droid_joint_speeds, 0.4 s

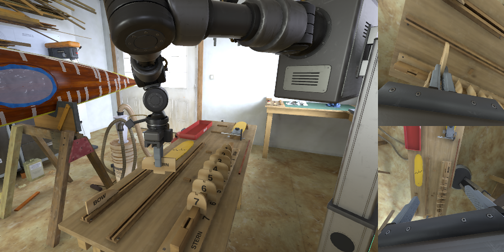R joints 147 -9 -128 75 -58 66 -145, 500 1 601, 0 0 -100, -65 -76 0, 110. L joints 86 85 -110 120 -69 -12 -15, 311 517 174, 1 0 -100, 68 -73 0, 5. Torso joints 936. Base. Camera -179 776 455, 76 -59 -28, -62 -79 0

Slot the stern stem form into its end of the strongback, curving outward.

[0.00, -0.01, -0.01, -0.01, 0.00, 0.01, 0.00, 0.00, 0.01, 0.40, -0.21, 0.34, 0.11, -0.20, 1.32, 1.00, -0.002, 0.000, 0.000, 0.000]
